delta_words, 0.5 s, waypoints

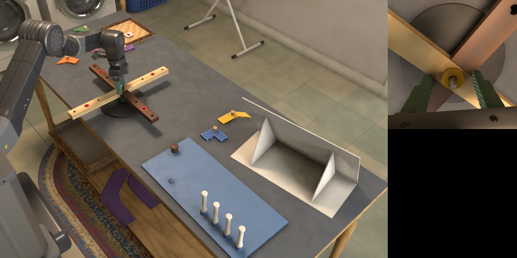R -304 1038 1343, 1 100 0, 9 0 100, 54. Camera 1128, 0 69 72, 100 0 0

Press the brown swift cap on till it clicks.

R right 9 up 54 near 12
